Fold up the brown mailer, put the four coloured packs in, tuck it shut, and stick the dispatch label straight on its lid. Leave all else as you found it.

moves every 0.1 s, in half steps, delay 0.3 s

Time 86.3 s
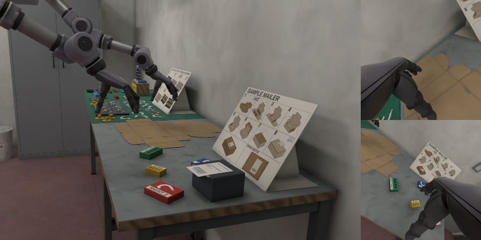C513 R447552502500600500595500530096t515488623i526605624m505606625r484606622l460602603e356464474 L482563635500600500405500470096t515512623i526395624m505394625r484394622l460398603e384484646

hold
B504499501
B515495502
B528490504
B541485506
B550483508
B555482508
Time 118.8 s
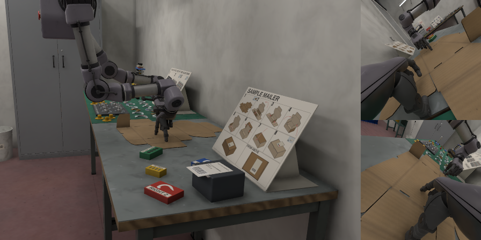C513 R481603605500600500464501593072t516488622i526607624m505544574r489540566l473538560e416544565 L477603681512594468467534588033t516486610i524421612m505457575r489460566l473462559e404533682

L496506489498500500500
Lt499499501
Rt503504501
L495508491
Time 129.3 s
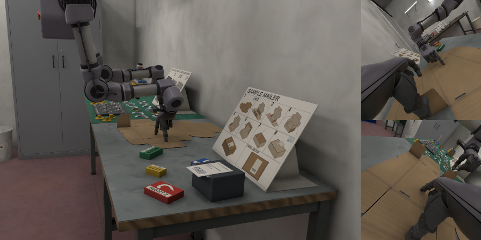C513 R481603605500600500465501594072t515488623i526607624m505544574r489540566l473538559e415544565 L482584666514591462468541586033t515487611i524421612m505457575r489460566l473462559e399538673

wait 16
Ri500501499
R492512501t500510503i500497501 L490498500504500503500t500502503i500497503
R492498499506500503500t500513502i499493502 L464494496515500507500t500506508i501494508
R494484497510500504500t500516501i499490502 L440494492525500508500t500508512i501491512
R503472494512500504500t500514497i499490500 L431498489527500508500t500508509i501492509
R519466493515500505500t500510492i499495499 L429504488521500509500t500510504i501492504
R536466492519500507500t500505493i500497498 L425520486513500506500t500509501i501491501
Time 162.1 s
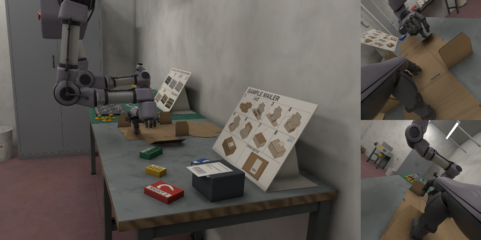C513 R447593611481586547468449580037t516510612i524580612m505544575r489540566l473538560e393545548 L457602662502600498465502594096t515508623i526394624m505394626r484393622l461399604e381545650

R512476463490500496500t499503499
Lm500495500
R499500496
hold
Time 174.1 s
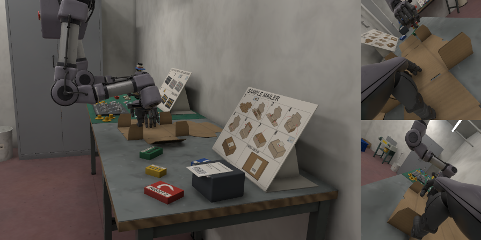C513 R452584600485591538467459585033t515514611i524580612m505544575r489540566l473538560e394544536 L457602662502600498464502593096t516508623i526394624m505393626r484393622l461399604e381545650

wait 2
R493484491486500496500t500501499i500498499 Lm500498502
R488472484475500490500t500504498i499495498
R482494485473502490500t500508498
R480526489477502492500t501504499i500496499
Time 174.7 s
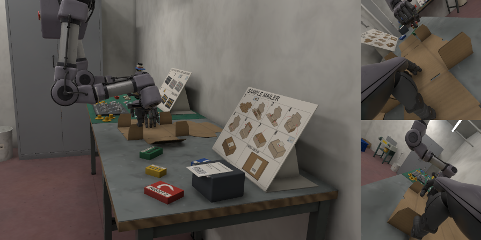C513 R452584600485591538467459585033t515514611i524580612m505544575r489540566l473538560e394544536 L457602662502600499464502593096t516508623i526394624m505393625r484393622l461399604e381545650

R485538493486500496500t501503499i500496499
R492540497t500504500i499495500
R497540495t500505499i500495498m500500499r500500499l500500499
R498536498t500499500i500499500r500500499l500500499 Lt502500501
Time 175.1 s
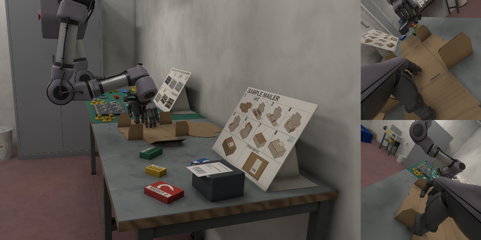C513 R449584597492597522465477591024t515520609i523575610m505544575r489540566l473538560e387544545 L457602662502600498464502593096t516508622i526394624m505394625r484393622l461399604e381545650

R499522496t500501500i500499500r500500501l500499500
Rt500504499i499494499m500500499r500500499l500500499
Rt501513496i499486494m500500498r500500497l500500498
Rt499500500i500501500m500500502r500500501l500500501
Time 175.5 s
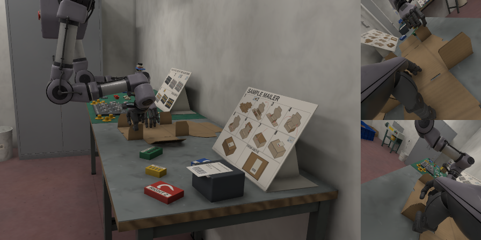C513 R449592597492598520465479591018t516523608i523569609m505544574r489540566l473538559e387544547 L457602662502600498464502593096t516508623i526394624m505394626r484393622l461399604e381545650

Rt500496502i501507503r500500502 Lt502500500m500497500
Rr500500502
Rt500497501m500500504
Lt501500500
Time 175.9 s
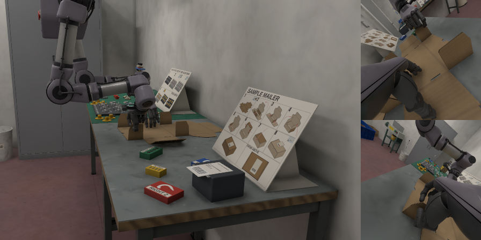C513 R449593597493598520465479591007t516530606i522561606m505544571r489540564l473537558e387544547 L457602662502600498464502593096t516508623i526394624m505394626r484393622l461399604e381545650

R496504497t500503500i500498500m500500502
Rt500505500i500495500
Ri500495500m500500501
Ri500495500 Lm500497502
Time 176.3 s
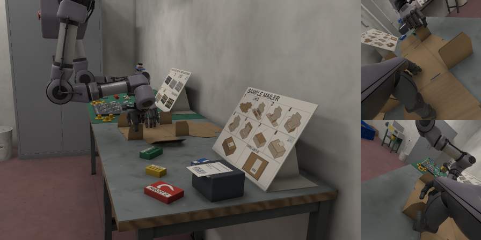C513 R449593596493598520465479591017t516524609i523569610m505543573r489540566l473537560e386544547 L457602662502600499464502593096t516508623i526394624m505394625r484393622l461399604e381545650

Ri500495500
Rt500501500i500495500
Rt500502500i500495500
Rt500504500i500495500 Lt501500500
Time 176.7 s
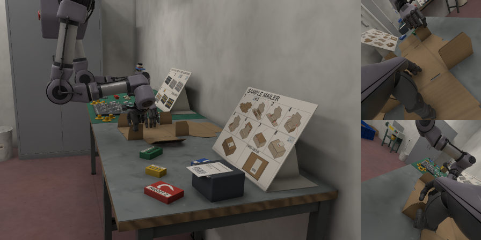C513 R449593597493598520465479591010t516529609i522564610m505543573r489540566l473537560e386544547 L457602662502600499464502593096t516508623i526394624m505394625r484393622l461399604e381545650

Rt500504500i500495500 Lm500497501
Rt500504500i500494500
Rt500504499i500494499
Rt500504499 Lt501499500
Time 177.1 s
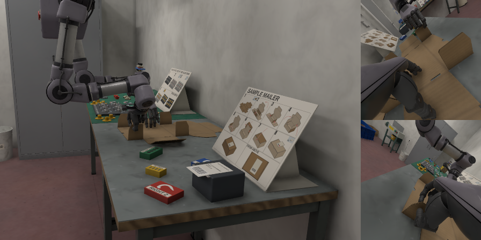C513 R449593597493598520465479591004t516531609i522557610m505543573r489540566l473537560e386544547 L457602662502600498464502593096t516508623i526394624m505394626r484393622l461399604e381545650

Rt500500499i500499500
Rt501509496i500492495m500500499r500500498l500501498
Rt502517491i499485489m500500497r500500497l500500497 Lt501499501m500497500
Rt504522486i499482484r500500497
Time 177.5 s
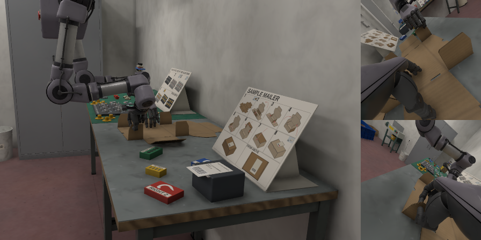C513 R449593597493598520465479591000t516535609i521551610m505543573r489540566l473537560e386544547 L457602662502600498464502593096t516508623i526394624m505394626r484393622l461399604e381545650

Rm500500497r500500497l500500498
R496502499t504523487i499481485m500500497r500500497l500500498 Lt501499500m500497501
Rm500500497r500500497l500500498 Lt501500500
Rm500500497r500500497l500500498
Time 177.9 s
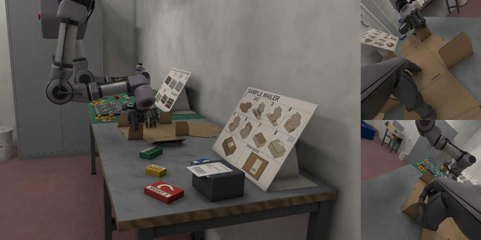C513 R449593596493598519465479591000t516535608i521550609m505544570r489540563l473537557e386544547 L457602662502600499464502593096t516508623i526394624m505394625r484393622l461399604e381545650

R496502501i499481484m500500497r500501497l500500498
hold
Rm500501498r500501498l500501498
hold
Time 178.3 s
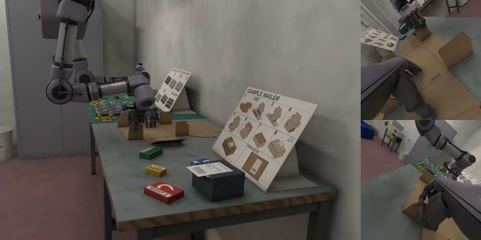C513 R449593596493598519466480592000t516536608i521550609m505544566r489540559l473537555e386544547 L457602662502600499464502593096t516509623i526394624m505394625r484393622l461399604e381545650

Lm500496501
Rm500500499r500501499l500501499
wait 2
Rr500501499l500501499
hold
Lm500496502
hold
R500500500
R506496503
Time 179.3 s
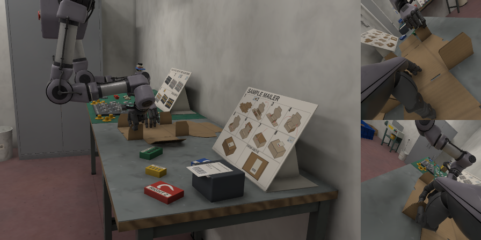C513 R449593597493598519466480592000t516536608i521550609m505545563r488543555l472540551e386544548 L457602662502600498464502593096t516508623i526394624m505394625r484393622l461399604e381545650

R513492506 Lm500495501
R525486510 Lm500495500
R536484514
R542488515
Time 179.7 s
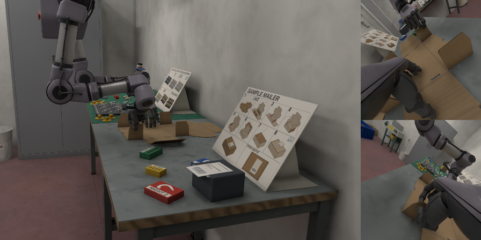C513 R449593597493598519466480592000t516536608i521550609m505545563r488543555l472540551e387544548 L457602662502600498464503593096t516508624i526394624m505394626r484393622l461399604e381545650

R544490517
R543492519 Lt498500499
R543498519 Lm500499501
R543506519 Lt497500500m500500501
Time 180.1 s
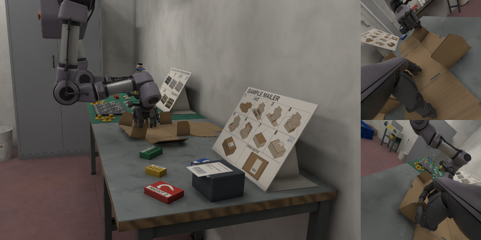C513 R455590599492598519466480592000t517535609i521549609m505545563r488543555l472540551e393545550 L458602662502600499463502593096t518508624i526394624m505392625r484393622l461399604e381545650

R542516519 Lm500501501
R536526518t501522489 Lt497499500m500501501
R532534517 Lm500502501
R528540515t501519492 Lt496499500
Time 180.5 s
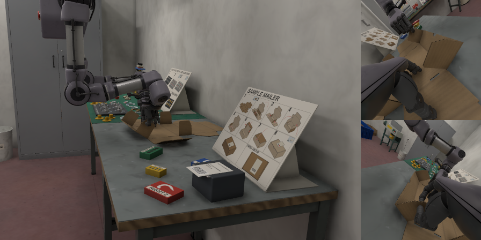C513 R463589602492598519465480592000t518536607i521549609m505545563r488543555l472540551e402546553 L458602662502600499462502593096t517509623i526394624m505390625r484393622l461399604e381545650

R519540509 Lm500504502
R506530503t504517494i498478482 Lt495499500
Lm500505502
Ri499478480 Lm500506503
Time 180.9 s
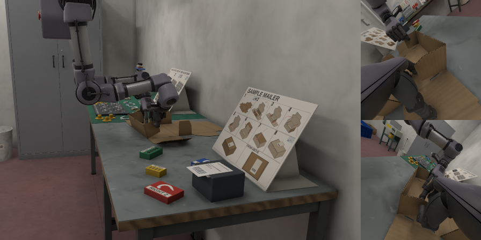C513 R473593607493598520465479591000t514539604i521551610m505545563r488543555l472540551e411546557 L458602662501600499462501593096t518508623i526394624m505390624r484393622l461399604e381545649

Lt495499500m500507503
hold
Lm500508502
Lt496498500
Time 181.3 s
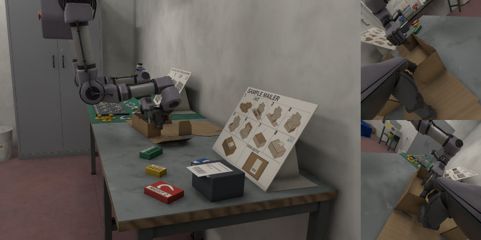C513 R475595608493598520465479591000t513540605i521551610m505545563r488543555l472540551e413546558 L458602662501600499462501593096t516509623i526394624m505390624r484393622l461399604e381545649

Rt506516494i498477479 Lm500509502
R485504490 Lm500509503
R476492486 Lm500510503
R467482480 Lm500511503
R461480479
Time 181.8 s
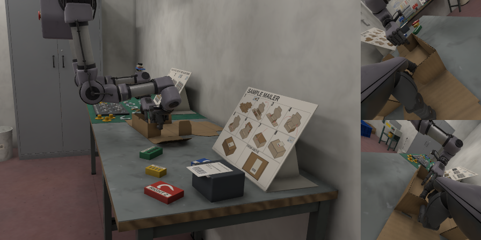C513 R475595608493598520465479591000t513540605i521551610m505545563r488543555l472540551e413546558 L458602662502600499463502593096t516509623i526394624m505390624r484393622l461399604e381545649

R460484481 Lm500512503
R458486481t508517492i499478478
R466488486 Lm500512503
R483492493t508519490 Lm500513503
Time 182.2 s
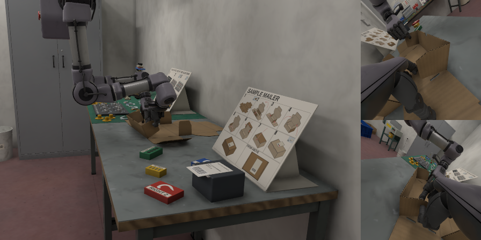C513 R469591605493598519465480591000t512539607i521550610m505545563r488543555l472540551e407546556 L458602662502600499462502593096t515510622i526394624m505391625r484393622l461399604e381545650

hold
R498492498500498502500 Lt499497501
Lt500497501m500513504
Lm500514504
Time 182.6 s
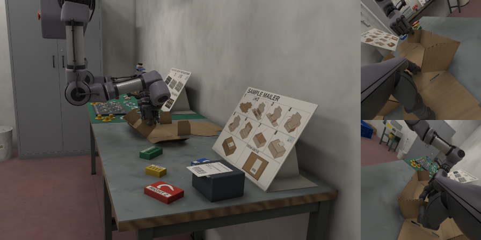C513 R464589603493598519465480592000t512538608i521550610m505545563r488543555l472540551e401546553 L457602662502600498463503593096t513510622i526394624m505392625r484393622l461399604e380545650

hold
Lt501497501
hold
Rt509519489i499478476
Lt501497501m500514503
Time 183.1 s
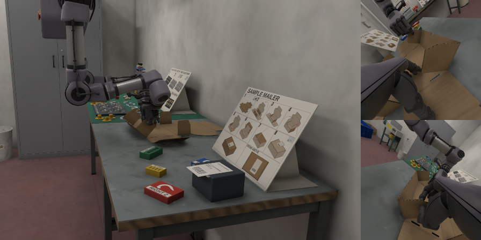C513 R464589603493598519465480592000t512538608i521550611m505545563r488543555l472540551e401546554 L458602662503600497464504593096t514511622i526394624m505393625r484393622l461399604e380545650

Lt502497501
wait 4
Lt502497501
hold
hold
Lt503497500
hold
Lm500515502
hold
hold
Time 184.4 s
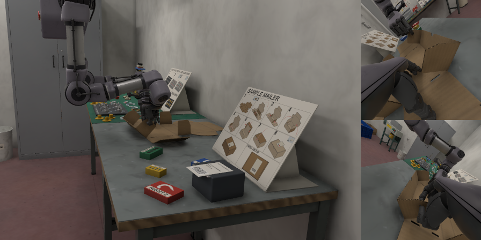C513 R464589603493598519465480592000t513538608i521550610m505545563r488543555l472540551e401546554 L458602662503600497464504593096t515511623i526394624m505393625r484393622l461399604e381545650

Rt510519490i499477476 Lm500515503
Lt502497501
hold
Lm500515503
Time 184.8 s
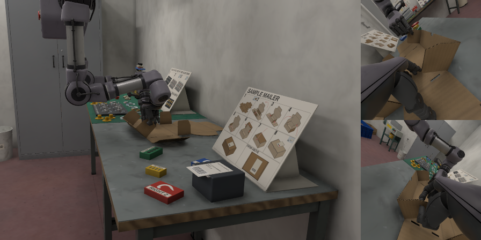C513 R464589603493598519465480592000t513538608i521550610m505545563r488543555l472540551e401546554 L458602662502600498464503593096t515511622i526394624m505393625r484393622l461399604e381545650

Lm500515503
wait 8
Lm500515504
hold
hold
hold
